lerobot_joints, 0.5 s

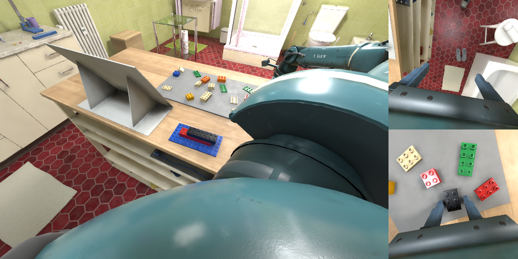R joints 74 111 -98 77 -69 61 -49, 216 -702 29, 21 3 -98, 14 -99 0, 48. L joints 113 16 -98 31 -77 108 -150, 611 238 317, 0 0 -100, -25 97 0, 110. Torso joints 398. Base. Head -48 49. Camera 81 -58 462, 44 -48 -76, -74 -67 0
{"right_j1.pos": 74.3, "right_j2.pos": 111.4, "right_j3.pos": -98.3, "right_j4.pos": 77.3, "right_j5.pos": -69.2, "right_j6.pos": 60.9, "right_j7.pos": -48.9, "right_grip.pos": 43, "left_j1.pos": 112.9, "left_j2.pos": 15.8, "left_j3.pos": -98.4, "left_j4.pos": 30.7, "left_j5.pos": -77.0, "left_j6.pos": 107.7, "left_j7.pos": -150.0, "left_grip.pos": 100, "t1.pos": 398.2, "forward.pos": 0.0, "left.pos": 0.0, "turn_left.pos": 0.0, "pan.pos": -48.0, "tilt.pos": 49.4}

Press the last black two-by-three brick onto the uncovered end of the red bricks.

{"right_j1.pos": 74.3, "right_j2.pos": 111.4, "right_j3.pos": -98.3, "right_j4.pos": 77.5, "right_j5.pos": -69.2, "right_j6.pos": 60.8, "right_j7.pos": -48.8, "right_grip.pos": 0, "left_j1.pos": 112.9, "left_j2.pos": 15.8, "left_j3.pos": -98.4, "left_j4.pos": 30.7, "left_j5.pos": -77.0, "left_j6.pos": 107.7, "left_j7.pos": -150.0, "left_grip.pos": 100, "t1.pos": 398.2, "forward.pos": 0.2, "left.pos": 0.0, "turn_left.pos": 0.0, "pan.pos": -48.0, "tilt.pos": 49.4}
